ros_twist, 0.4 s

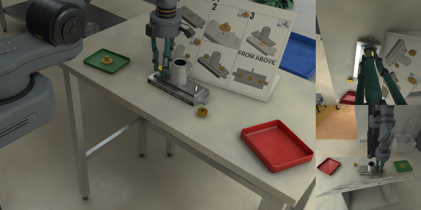R 620 -10 51, 0 0 -100, 58 81 0, 30. Base. Camera -226 -688 722, 61 50 -61, 66 -75 4

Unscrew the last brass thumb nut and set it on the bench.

twist: {linear: {x: 0.002, y: 0.001, z: 0.000}, angular: {x: 0.00, y: 0.00, z: 0.01}}
gripper: {position: 0.045}
cmd_vel: {linear: {x: 0.000, y: 0.000}, angular: {z: 0.000}}
